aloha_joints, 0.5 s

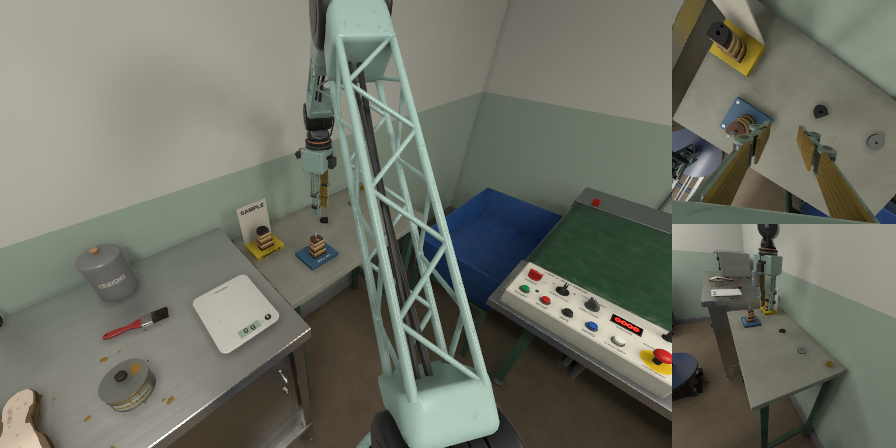R joints 30 47 86 0 49 -56, 789 -435 157, -1 1 -100, 43 -90 -2, 54. Torso joints 155. Camera 45 152 779, 59 -53 -60, -67 -74 0
[0.523, 0.812, 1.495, 0.007, 0.854, -0.974, 0.31, 0.155]

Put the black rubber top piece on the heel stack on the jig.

[0.557, 1.010, 1.184, 0.004, 0.951, -1.467, 0.31, 0.155]
